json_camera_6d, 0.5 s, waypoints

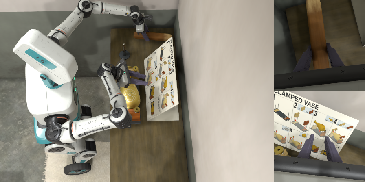R 41 -61 1688, 80 16 58, 21 83 -52, 36. L 73 -372 2060, 34 41 84, -6 91 -42, 46. Base. Camera 1769, 2 -41 -91
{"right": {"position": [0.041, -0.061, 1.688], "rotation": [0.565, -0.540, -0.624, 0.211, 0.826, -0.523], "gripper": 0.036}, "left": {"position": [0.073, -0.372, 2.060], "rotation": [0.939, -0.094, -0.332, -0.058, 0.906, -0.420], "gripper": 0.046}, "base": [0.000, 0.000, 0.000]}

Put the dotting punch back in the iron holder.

{"right": {"position": [0.041, -0.061, 1.688], "rotation": [0.565, -0.538, -0.626, 0.214, 0.828, -0.519], "gripper": 0.036}, "left": {"position": [0.081, -0.373, 2.066], "rotation": [0.937, -0.097, -0.337, -0.056, 0.908, -0.416], "gripper": 0.037}, "base": [0.000, 0.000, 0.000]}
